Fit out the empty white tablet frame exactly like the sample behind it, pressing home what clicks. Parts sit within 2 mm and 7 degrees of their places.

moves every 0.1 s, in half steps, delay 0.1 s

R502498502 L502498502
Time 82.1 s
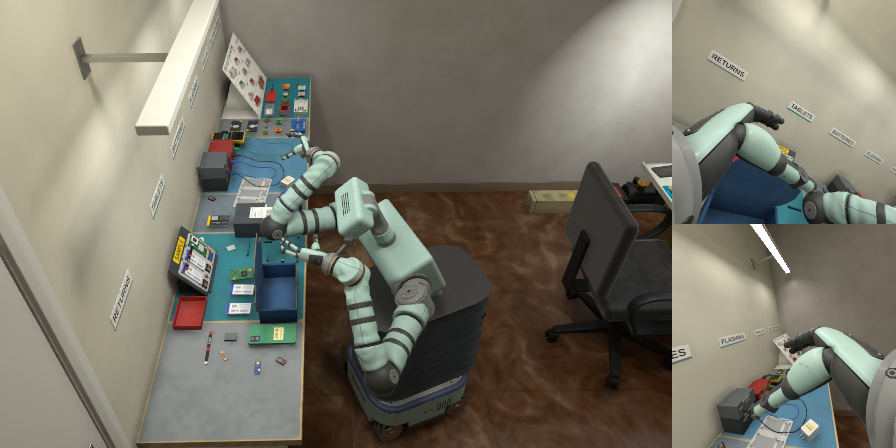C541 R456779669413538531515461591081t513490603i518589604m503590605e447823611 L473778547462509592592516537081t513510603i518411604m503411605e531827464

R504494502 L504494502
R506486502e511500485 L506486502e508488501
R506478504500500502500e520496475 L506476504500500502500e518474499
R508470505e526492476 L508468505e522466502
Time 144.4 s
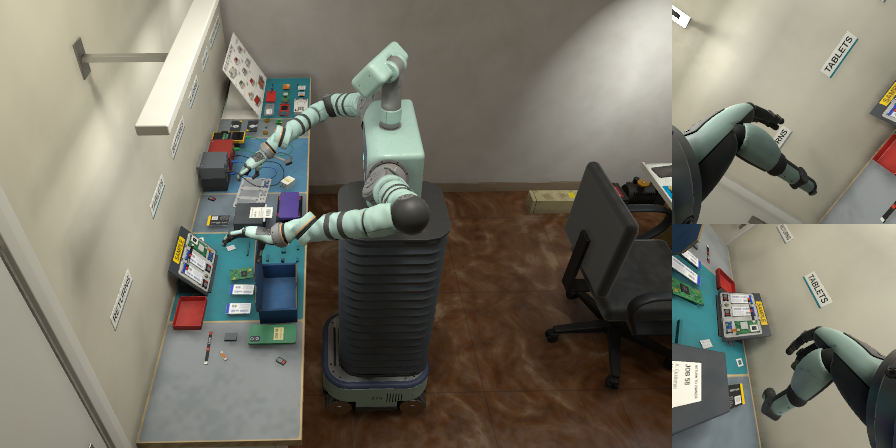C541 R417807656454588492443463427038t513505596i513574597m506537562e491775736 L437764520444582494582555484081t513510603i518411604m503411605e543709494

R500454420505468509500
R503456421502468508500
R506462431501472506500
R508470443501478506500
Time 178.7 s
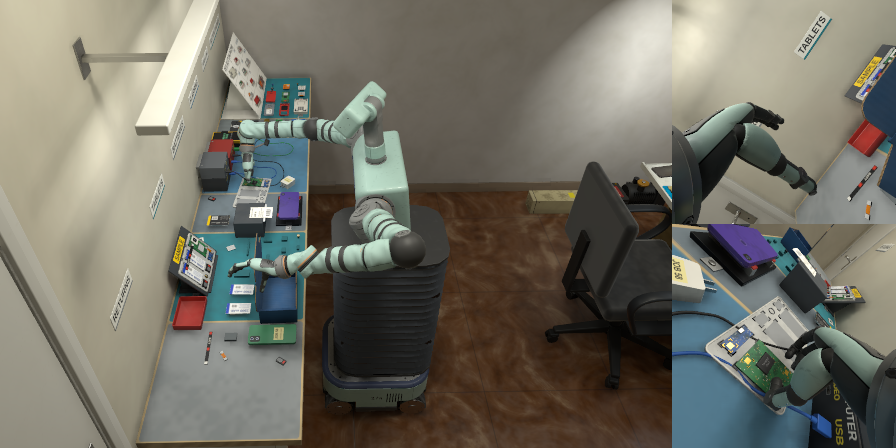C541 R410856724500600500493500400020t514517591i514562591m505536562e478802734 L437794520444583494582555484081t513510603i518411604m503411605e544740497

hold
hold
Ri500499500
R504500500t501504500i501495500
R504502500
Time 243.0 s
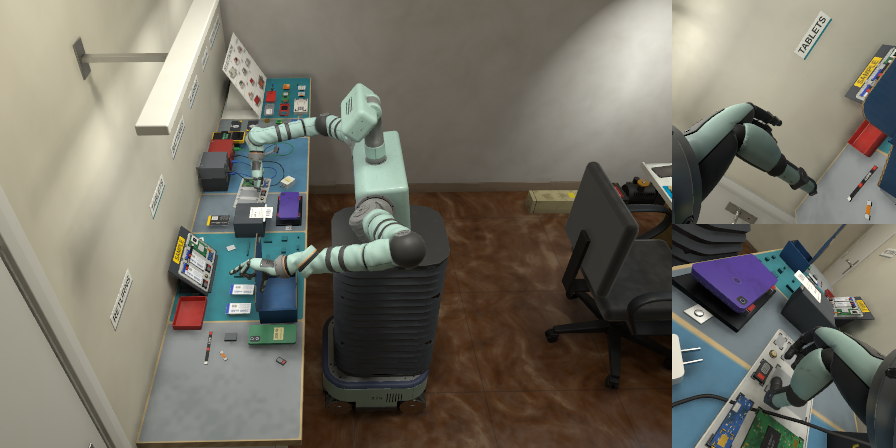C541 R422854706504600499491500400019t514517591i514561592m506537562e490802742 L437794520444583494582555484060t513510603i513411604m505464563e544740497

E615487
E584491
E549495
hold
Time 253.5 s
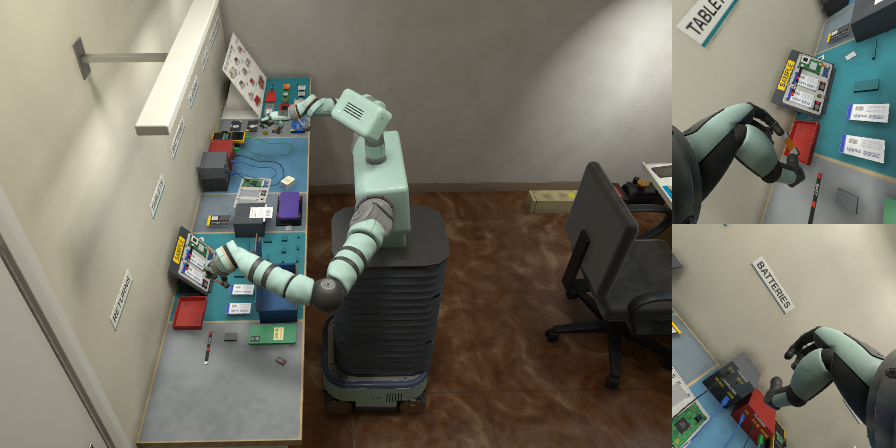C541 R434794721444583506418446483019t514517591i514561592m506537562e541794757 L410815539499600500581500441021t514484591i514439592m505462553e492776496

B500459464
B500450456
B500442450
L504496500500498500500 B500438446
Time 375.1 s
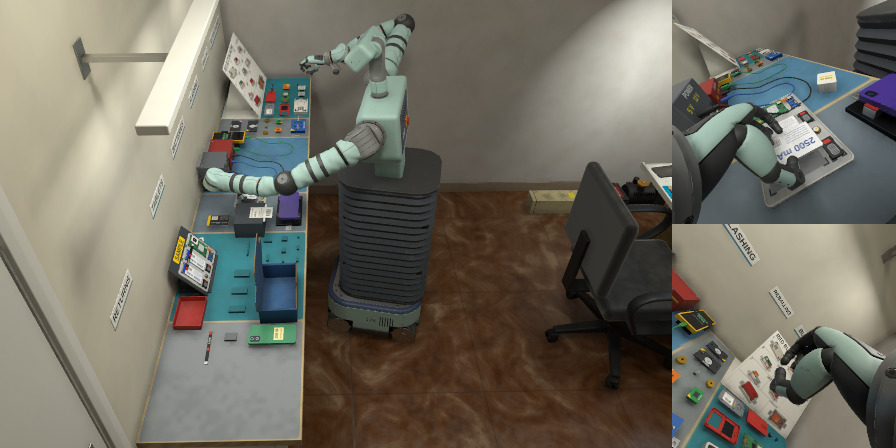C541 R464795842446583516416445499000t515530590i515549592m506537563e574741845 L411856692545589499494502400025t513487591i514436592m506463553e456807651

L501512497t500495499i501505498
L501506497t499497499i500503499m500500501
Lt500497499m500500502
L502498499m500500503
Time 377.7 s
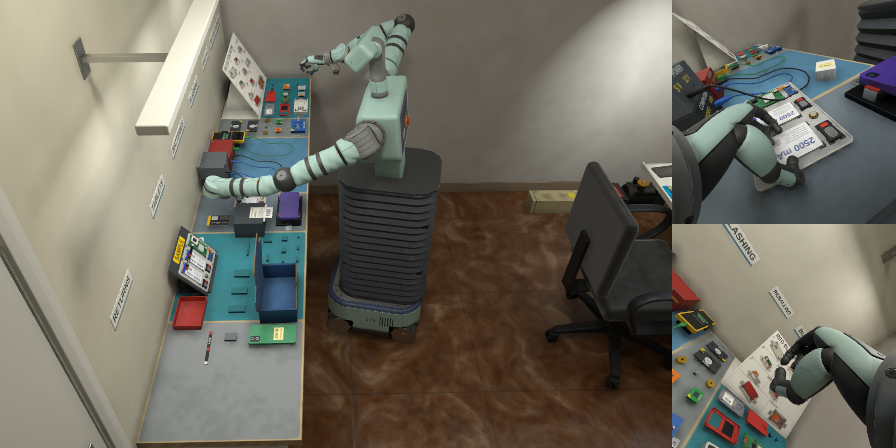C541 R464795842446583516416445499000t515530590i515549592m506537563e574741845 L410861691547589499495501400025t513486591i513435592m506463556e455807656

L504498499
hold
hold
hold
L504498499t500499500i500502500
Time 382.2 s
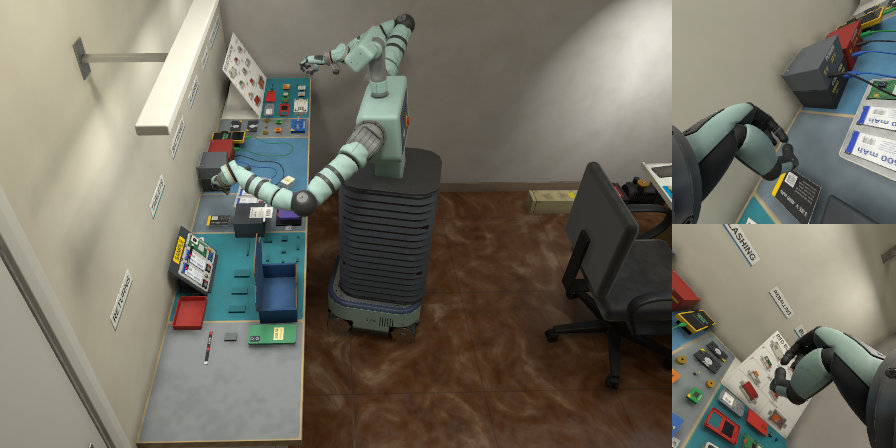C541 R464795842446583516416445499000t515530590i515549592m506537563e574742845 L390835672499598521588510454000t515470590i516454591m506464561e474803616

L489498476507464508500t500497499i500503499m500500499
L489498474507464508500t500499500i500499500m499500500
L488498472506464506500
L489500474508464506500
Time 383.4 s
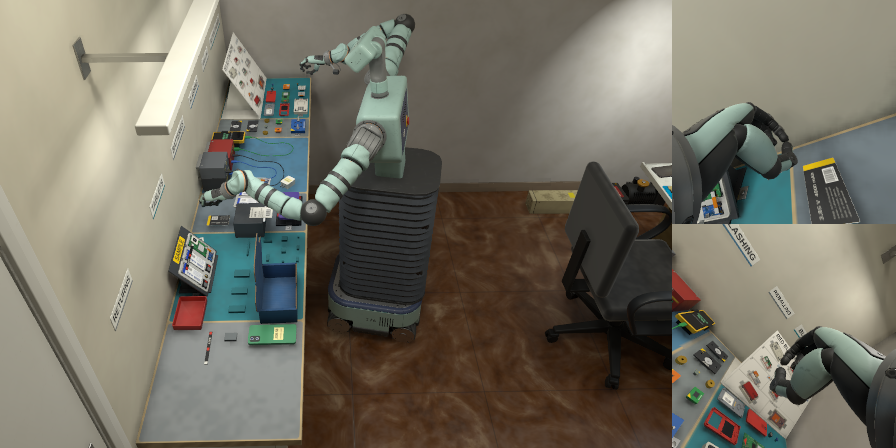C541 R464795842446583516416445499000t515530590i515549592m506537563e574741845 L380838654469591526591520537000t515468590i516453592m505464562e481813617

L491508474508464499500
L490510472508464499500
L490512472508464499500
L491514474509464497500
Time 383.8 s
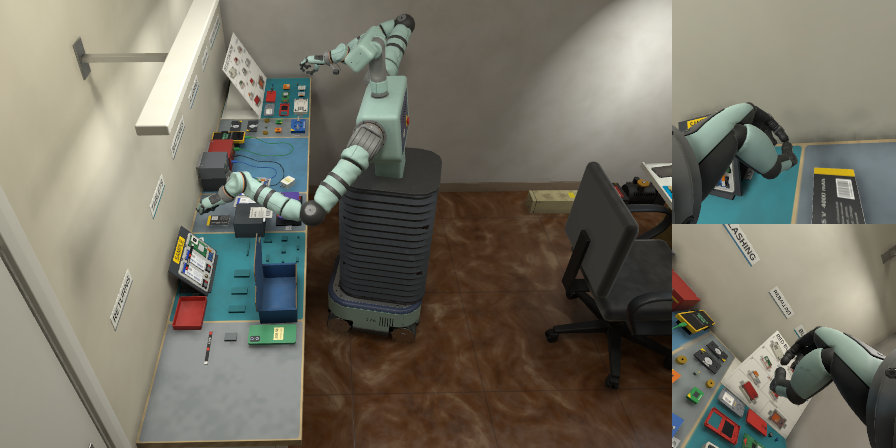C541 R464795842446583516416445499000t515530590i515549592m506537563e574741845 L377841648463590523577516562000t515468590i516453592m505464562e479817621

L493514473509464495500
L492516471507464495500
L493518473507464495500
L493520473506464494500
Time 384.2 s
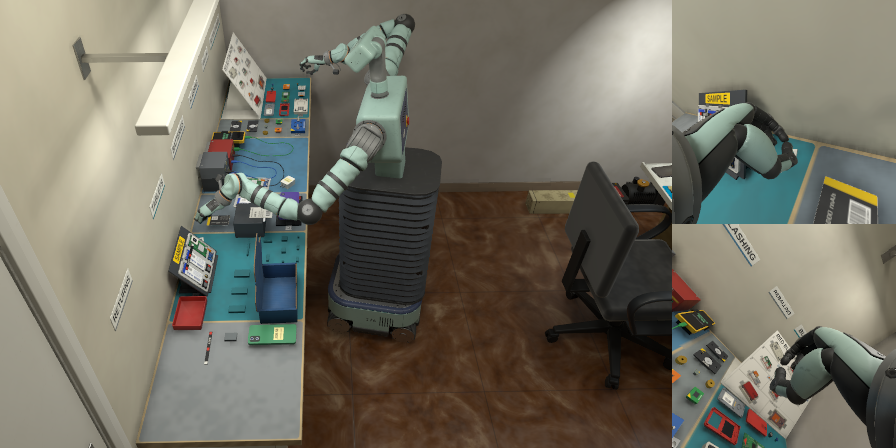C541 R464795842446583516416445499000t515530590i515549592m506537563e574741845 L375845641461590519557508582000t515468590i516453592m505464562e476820628

L493522475506464494500
L494524477506464494500
L495526480504468494500
L497524486502474495500
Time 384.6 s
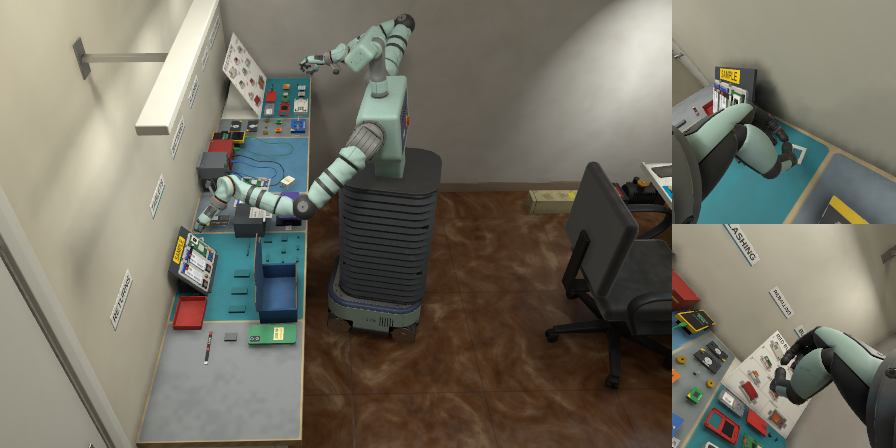C541 R464795842446583516416445499000t515530590i515549592m506537563e574741845 L373851636461591513534501594000t515468590i516453592m505464562e471821635

L499518490501482496500
L500510494499490498500
L501504497500494500500
L502500499
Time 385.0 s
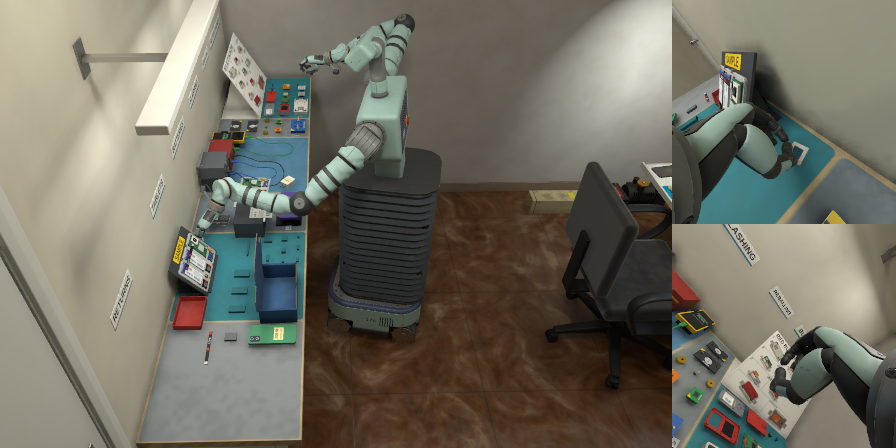C541 R464795842446583516416445499000t515530590i515549592m506537563e574741845 L373855635462592510525500597000t515468590i516453592m505464562e469820639

L502498499500498500500
hold
L501498497
hold
hold
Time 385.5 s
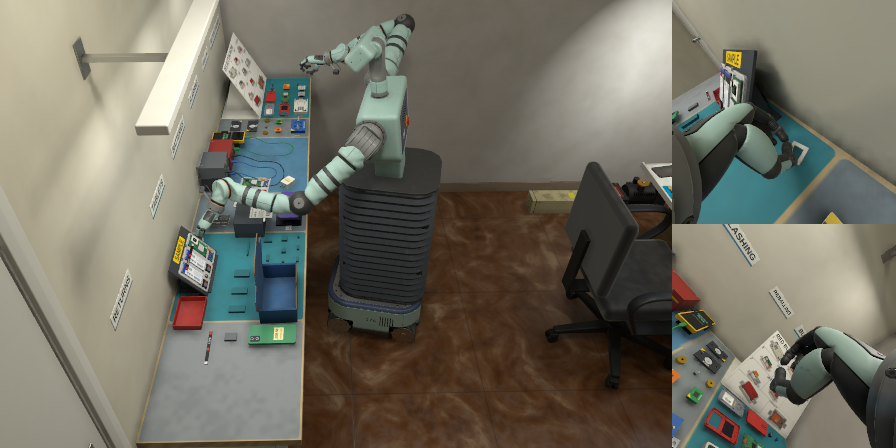C541 R464795842446583516416445499000t515530590i515549592m506537563e574741845 L373855634462592509524500597000t515468590i516453592m505464562e469820639

hold
L494514494500498500500
L486528490
L489528493
L497520497e494494502
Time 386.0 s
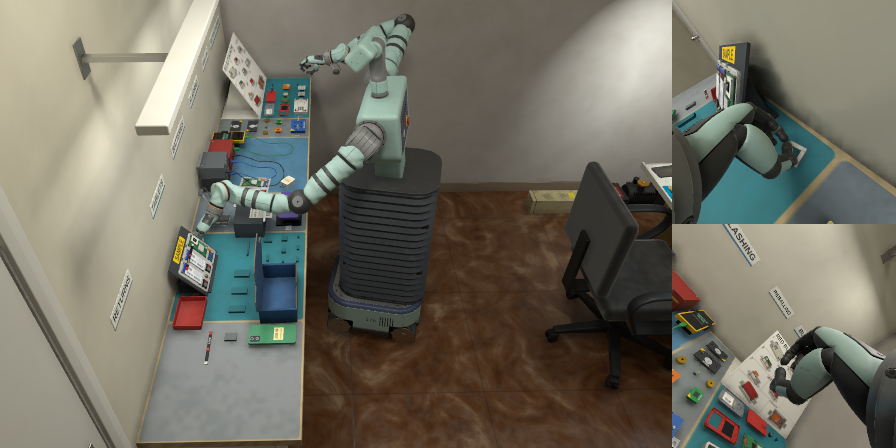C541 R464795842446583516416445499000t515530590i515549592m506537563e574741845 L371859633462592509523500597000t515468590i516453592m505464562e467819641

L502514499
L504508501
L508504504
L513502506
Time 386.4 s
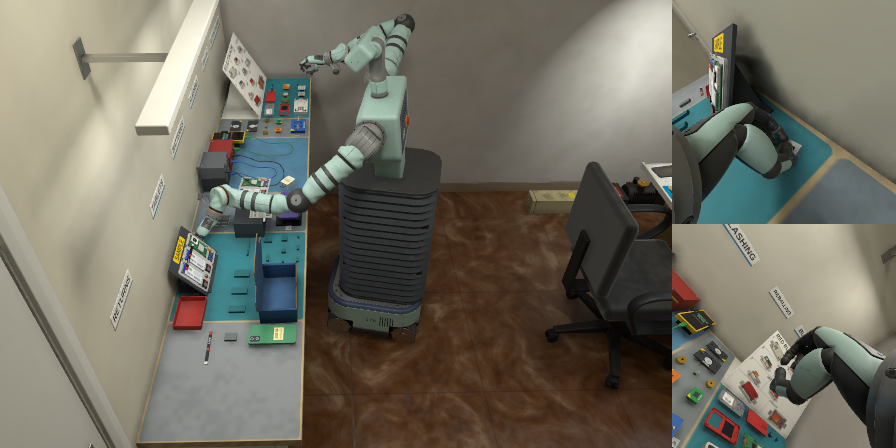C541 R464795842446583516416445499000t515530590i515549592m506537563e574741845 L371862633462592509523500597000t515468590i516453592m505464562e467819641

L517502511
L519502512
L520502514
L522502514i499500501
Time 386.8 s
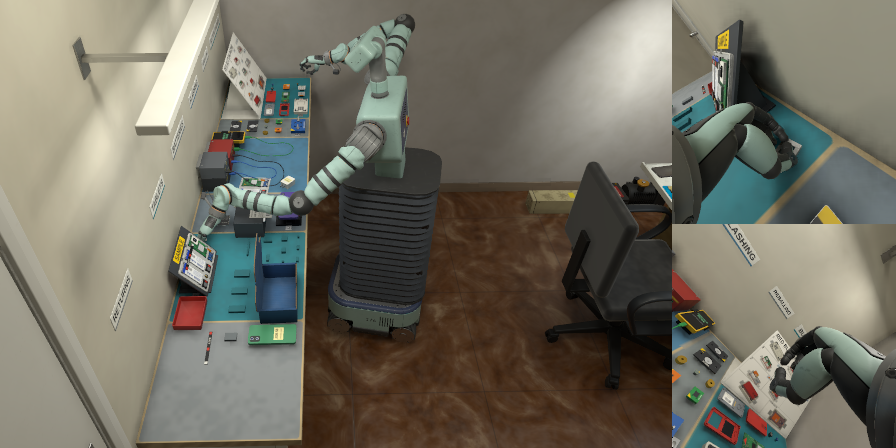C541 R464795842446583516416445499000t515530590i515549592m506537563e574742845 L374862636462592509523500597000t515468590i516453591m505464562e470822640

L519502510
L515500507
L508496506i499499501
L504492501i499499501
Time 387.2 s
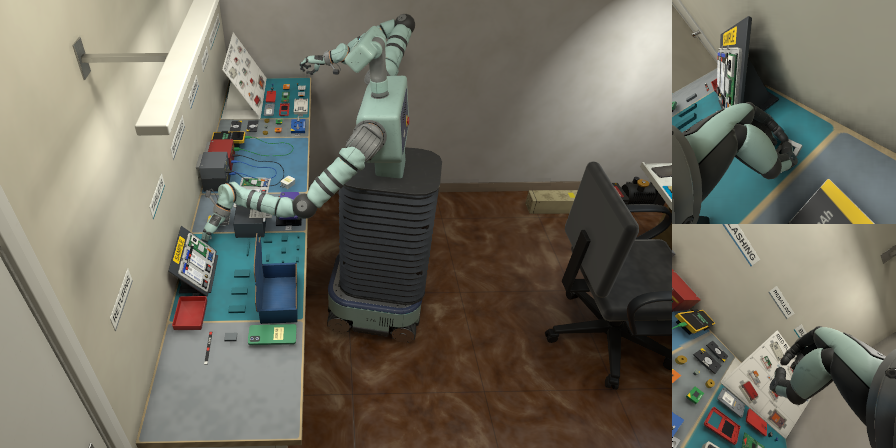C541 R464795842446583516416445499000t515530590i515549592m506537563e574742845 L377862638462592509523500597000t515468590i516454591m505464562e472824639

L505480496
L507470491
L507470491i500500499
L507474491
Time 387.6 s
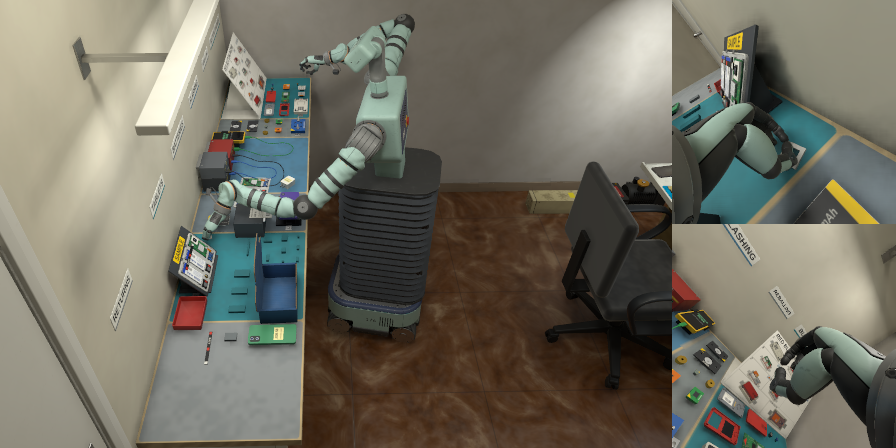C541 R464795842446583516416445499000t515530590i515549592m506537563e574741845 L378858637462592509523500597000t515468590i515453592m505464562e473825638

L506482494
L502488495
L501492497
L504494499
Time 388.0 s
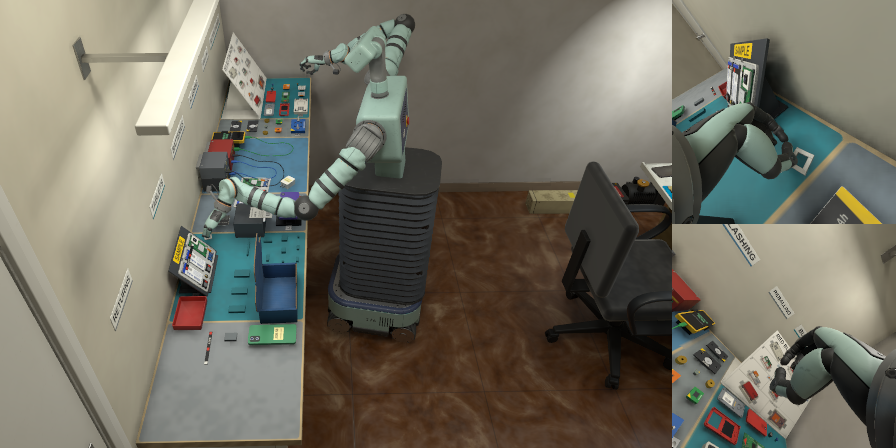C541 R464795842446583516416445499000t515530590i515549592m506537563e574742845 L379855636462592509523500597000t515468590i515453591m505464562e473824637

hold
hold
hold
L501486502500502500500t500506500i499494500
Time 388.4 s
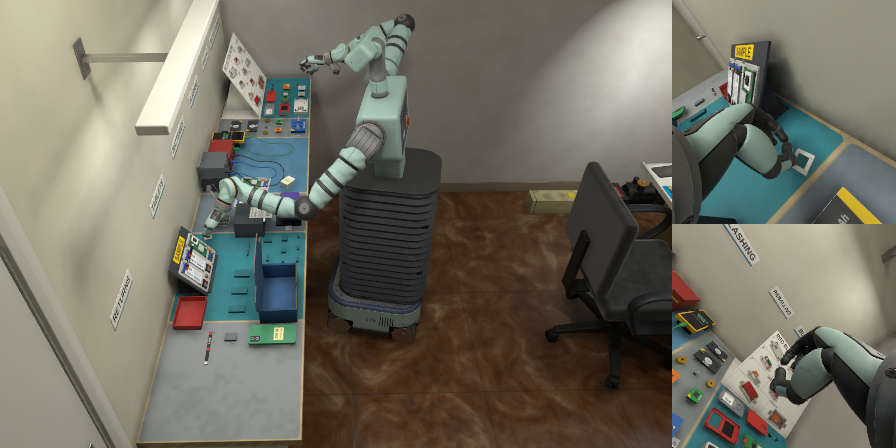C541 R464795842446583516416445499000t515530590i515549592m506537563e574742845 L379855636462592509523500597000t515468590i515453591m505464562e473824637

L502476506497506499500t500512501i499489500e497492492
L505478507495512498500t499516500i498485500
L503484509494520496500t499512500
L504486511492526494500
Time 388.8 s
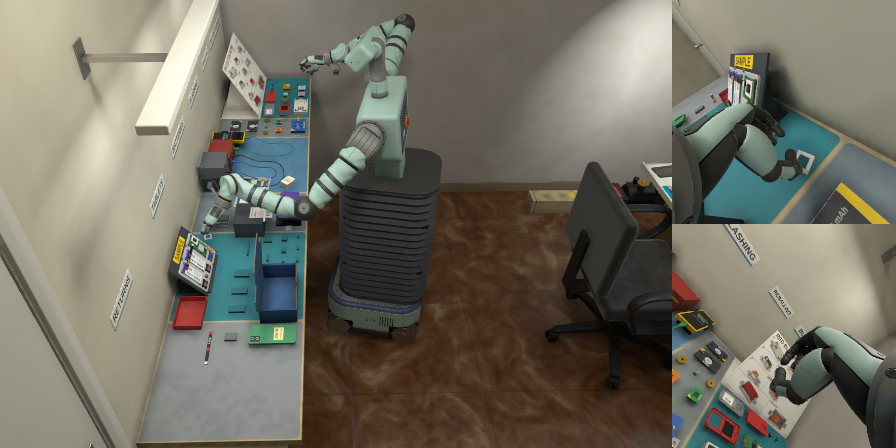C541 R464795842446583516416445499000t515530590i515549592m506537563e574742845 L379851637464593509530502595016t514481591i514440591m505464562e473824636

L504490511491530493500
L503494509490532491500i500499500
L505494507490532491500
L504496505490532491500
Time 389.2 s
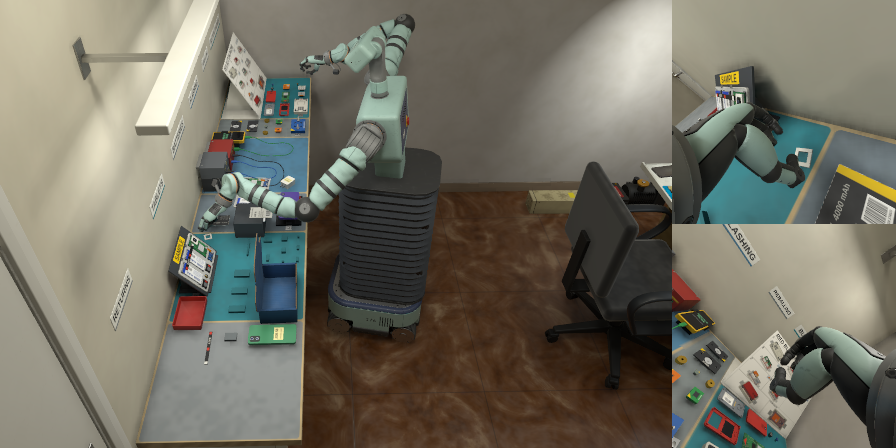C541 R464795842446583516416445499000t515530590i515549592m506537563e574742845 L380850640473596509554507584022t514485591i513437591m505464562e475821631

L501496504490532491500
L500498500492532488500
L499500498492532488500
L499500498492532488500e498478482
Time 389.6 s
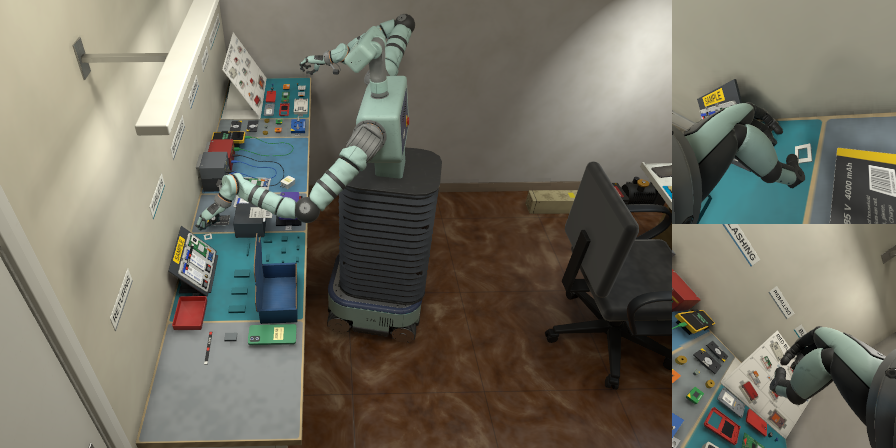C541 R464795842446583516416445499000t515530590i515549592m506537563e574742845 L380851640484598507573507568022t514485591i514436591m505464562e475818627

L501502496492532488500
L499504492492532488500
L497506492493532487500
L497506492494528489500
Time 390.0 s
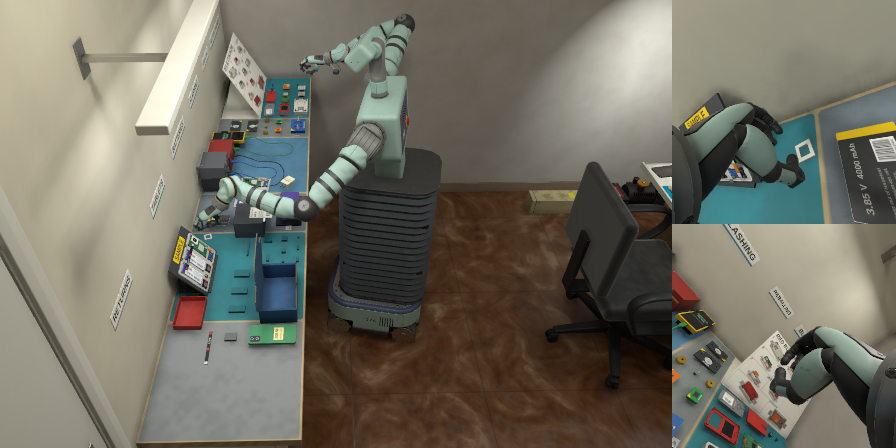C541 R464795842446583516416445499000t515530590i515549592m506537563e574742845 L380852639493600503587504550022t514485591i514436591m505464562e474815625

L500508494495522493500
L501508496496514495500
L501506497497508497500
L501502497499506498500
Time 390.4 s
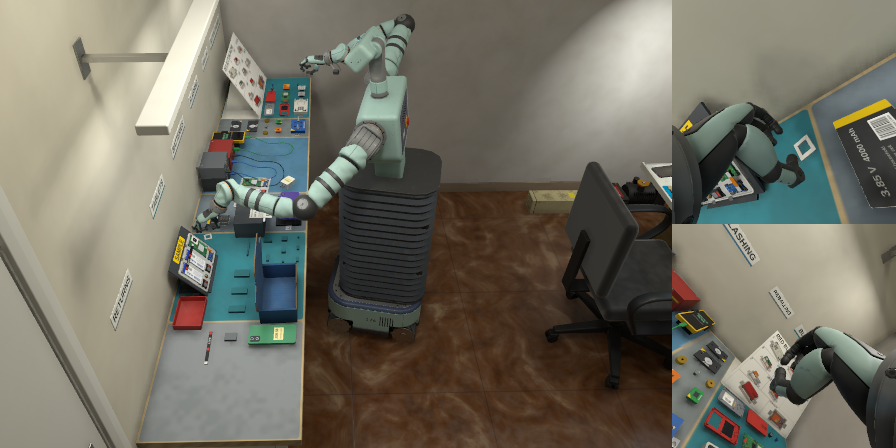C541 R464795842446583516416445499000t515530590i515549592m506537563e574742845 L379855638499600500593500536022t514485591i514436591m505464562e473813624

L501500497
hold
L502498499500500500500
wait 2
L499508503
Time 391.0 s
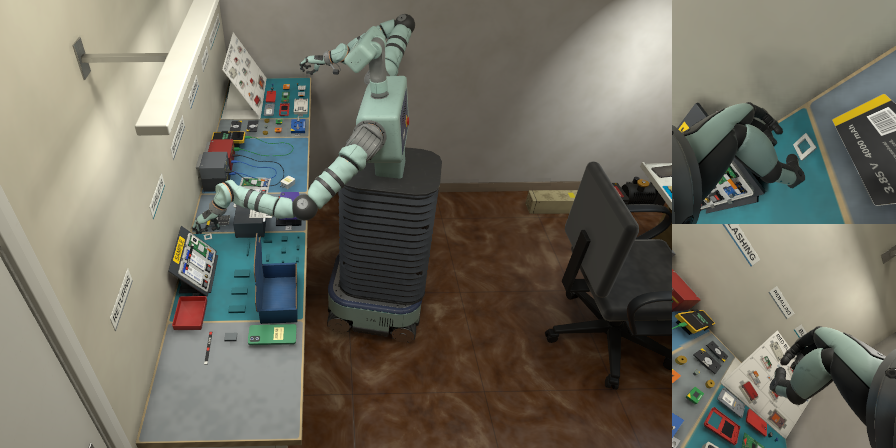C541 R464795842446583516416445499000t515530590i515549592m506537563e574742845 L379855638500600500594500534022t514485591i514436591m505464562e473813624

L496520506
L498522505
L499520504500502500500
L501516502
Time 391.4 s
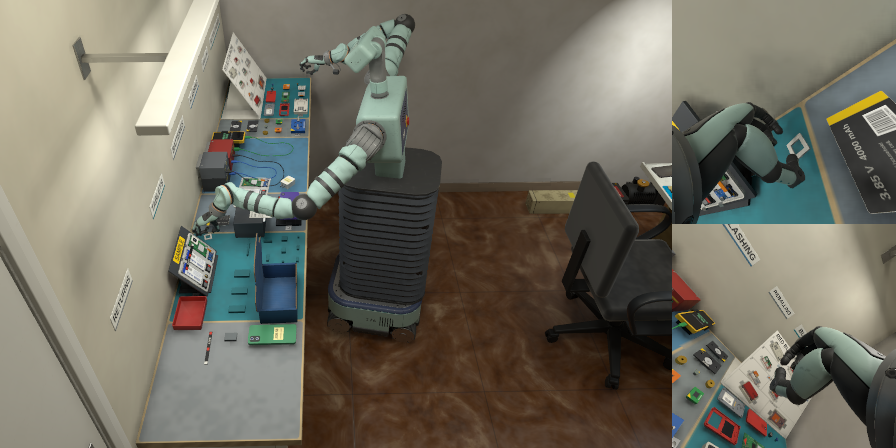C541 R464795842446583516416445499000t515530590i515549592m506537563e574742845 L378859639500600500594500534022t514485591i514436591m505464562e472814626

L501512502
L502508499
L502504499
hold
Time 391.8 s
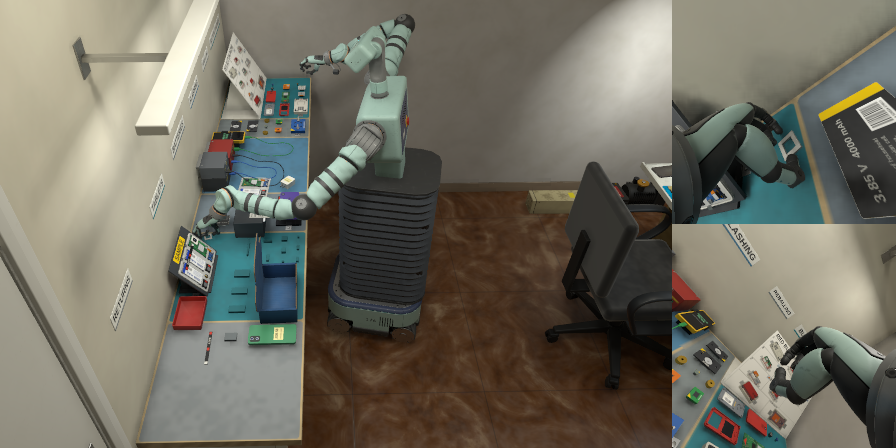C541 R464795842446583516416445499000t515530590i515549592m506537563e574742845 L378862639500600500594500534022t514485591i514436591m505464562e472815627

hold
hold
Lt500495500i500505500
hold
Li501505500
